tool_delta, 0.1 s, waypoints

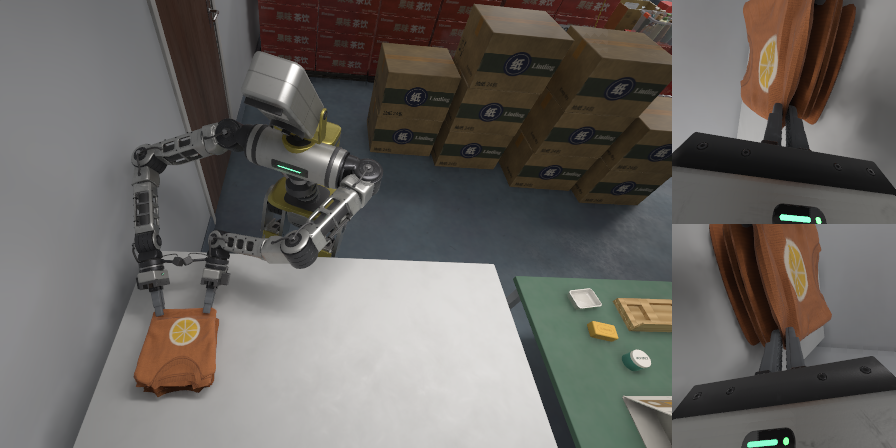R -423 1008 426, 27 52 -81, 5 -85 -52, 7. L -289 1008 441, -11 52 -85, -5 85 53, 7. Base. Camera 1892, 8 78 62, 100 -10 0

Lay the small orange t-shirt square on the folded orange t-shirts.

R500495499 L499506500500500500501 B500500500
